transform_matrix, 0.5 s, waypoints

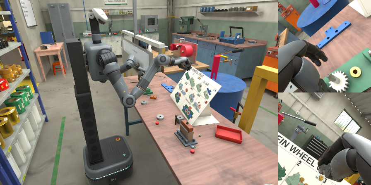R 609 -338 1117, 63 -13 -77, 75 -16 64, 0, tips 16 41 123, 24 52 125, 6 50 124, -13 41 61. L 439 61 920, 1 1 -100, -100 8 -1, 67, tips 17 -5 123, 27 -88 125, 6 -88 125, -13 -40 67. Base. Camera -116 -1242 1485, 32 84 -44, 93 -37 -3
right matrix: 0.207 0.753 0.625 0.609 0.978 -0.157 -0.135 -0.338 -0.003 0.639 -0.769 1.117; gripper: 0.000; thumb: 0.016 0.041 0.123; index: 0.024 0.052 0.125; middle: 0.006 0.050 0.124; ring: -0.013 0.041 0.061
left matrix: -0.081 -0.997 0.014 0.439 -0.997 0.082 0.008 0.061 -0.009 -0.013 -1.000 0.920; gripper: 0.067; thumb: 0.017 -0.005 0.123; index: 0.027 -0.088 0.125; middle: 0.006 -0.088 0.125; ring: -0.013 -0.040 0.067
base: 0.000 0.000 0.000

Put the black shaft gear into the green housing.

right matrix: 0.206 0.754 0.624 0.609 0.979 -0.155 -0.135 -0.338 -0.005 0.638 -0.770 1.118; thumb: 0.017 0.044 0.122; index: 0.024 0.049 0.124; middle: 0.006 0.049 0.124; ring: -0.013 0.041 0.060
left matrix: -0.082 -0.997 0.013 0.439 -0.997 0.082 0.008 0.061 -0.009 -0.012 -1.000 0.932; index: 0.028 -0.088 0.125
